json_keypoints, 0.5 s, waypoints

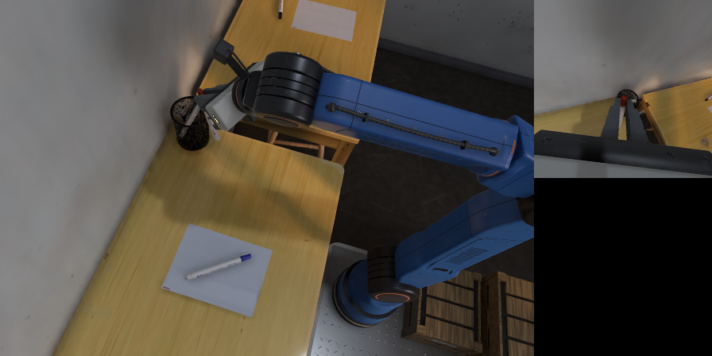R 845 -114 297, 61 -38 -70, -43 -90 10, 12. Camera 648 365 891, 5 -50 -86, -96 -27 10
{"arm": {"points": [772.3, -68.8, 380.8, 852.1, -99.6, 295.2, 838.4, -128.0, 298.5]}}

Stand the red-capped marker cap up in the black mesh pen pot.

{"arm": {"points": [852.6, -122.7, 372.5, 928.9, -160.5, 287.3, 920.2, -178.8, 290.1]}}
